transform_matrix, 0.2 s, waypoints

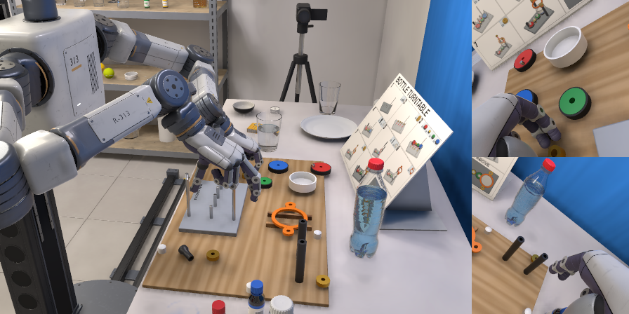R 500 -240 212, 0 0 -100, 100 -4 0, 96, tips 15 -12 123, 24 105 124, 6 106 125, -10 40 66, -22 39 60. L 492 159 25, 0 0 -100, -95 -31 0, 27, tips 15 -26 125, 24 -67 125, 6 -67 125, -10 -40 66, -22 -39 59. Camera 632 -1004 689, -13 88 -46, 99 14 0
right matrix: 0.039 0.999 0.000 0.500 0.999 -0.039 -0.001 -0.240 -0.001 0.000 -1.000 0.212; gripper: 0.096; thumb: 0.015 -0.012 0.123; index: 0.024 0.105 0.124; middle: 0.006 0.106 0.125; ring: -0.010 0.040 0.066; little: -0.022 0.039 0.060
left matrix: 0.308 -0.951 0.000 0.492 -0.951 -0.308 0.001 0.159 -0.001 -0.001 -1.000 0.025; gripper: 0.027; thumb: 0.015 -0.026 0.125; index: 0.024 -0.067 0.125; middle: 0.006 -0.067 0.125; ring: -0.010 -0.040 0.066; little: -0.022 -0.039 0.059

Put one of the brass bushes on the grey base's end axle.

right index: 0.023 0.106 0.124
left matrix: 0.308 -0.951 0.000 0.492 -0.951 -0.308 0.001 0.159 0.000 -0.001 -1.000 0.025; gripper: 0.017; thumb: 0.015 -0.031 0.125; index: 0.024 -0.063 0.126; middle: 0.006 -0.063 0.126; little: -0.021 -0.039 0.059
